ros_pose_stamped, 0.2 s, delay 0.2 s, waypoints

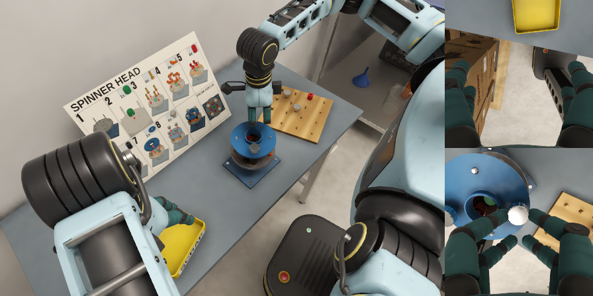R 404 -37 163, -7 -4 -100, 52 -85 0, 20, tips 18 -18 131, 19 18 131, -19 12 129, -19 -10 129. L 351 389 316, 0 0 -100, 0 -100 0, 112, tips 19 66 131, 19 -66 131, -19 -66 131, -19 66 131. Base. Camera 184 406 739, 36 -44 -82, -82 -57 -5
right_pose: {position: {x: 0.4039, y: -0.0372, z: 0.1635}, orientation: {x: 0.962, y: 0.271, z: -0.040, w: 0.011}}
right_gripper: {position: 0.0198}
right_thumb: {thumb_x: 0.0182, thumb_y: -0.0183, thumb_z: 0.1307}
right_index: {index_x: 0.0186, index_y: 0.0176, index_z: 0.1307}
right_middle: {middle_x: -0.0186, middle_y: 0.0117, middle_z: 0.1288}
right_ring: {ring_x: -0.0186, ring_y: -0.0097, ring_z: 0.1287}
left_pose: {position: {x: 0.3508, y: 0.3894, z: 0.3159}, orientation: {x: 1.000, y: 0.000, z: -0.001, w: 0.001}}
left_gripper: {position: 0.1117}
left_thumb: {thumb_x: 0.0186, thumb_y: 0.0661, thumb_z: 0.1311}
left_index: {index_x: 0.0186, index_y: -0.0661, index_z: 0.1310}
left_middle: {middle_x: -0.0186, middle_y: -0.0661, middle_z: 0.1310}
left_ring: {ring_x: -0.0186, ring_y: 0.0661, ring_z: 0.1310}
base: {forward: 0.0000, left: 0.0000, turn_left: 0.000}

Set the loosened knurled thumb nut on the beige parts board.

right_pose: {position: {x: 0.4220, y: -0.0456, z: 0.1641}, orientation: {x: 0.661, y: 0.750, z: -0.029, w: 0.031}}
right_gripper: {position: 0.0048}
right_thumb: {thumb_x: 0.0182, thumb_y: -0.0004, thumb_z: 0.1237}
right_index: {index_x: 0.0186, index_y: -0.0078, index_z: 0.1187}
right_middle: {middle_x: -0.0186, middle_y: -0.0066, middle_z: 0.1198}
right_ring: {ring_x: -0.0186, ring_y: 0.0085, ring_z: 0.1190}
left_pose: {position: {x: 0.3509, y: 0.3889, z: 0.3160}, orientation: {x: 1.000, y: 0.000, z: -0.001, w: 0.000}}
base: {forward: -0.0001, left: 0.0000, turn_left: 0.000}
